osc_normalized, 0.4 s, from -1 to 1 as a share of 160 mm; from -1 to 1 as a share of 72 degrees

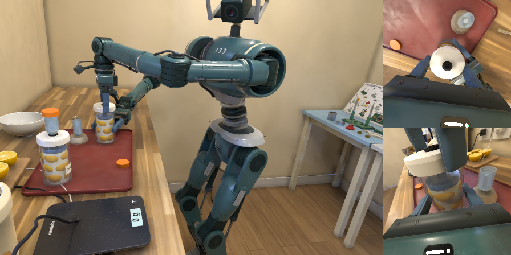R 531 -30 64, 57 80 -19, 82 -58 0, 72. L 525 -35 145, 1 1 -100, -3 -100 -1, 76. Base. Camera 641 919 432, -42 -84 -35, -91 42 8

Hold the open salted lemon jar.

[0.000, 0.000, 0.000, 0.000, 0.000, 0.000, -0.18, -0.001, -0.001, -0.009, 0.005, 0.008, -0.599, -0.25, 0.000, 0.000, 0.000]
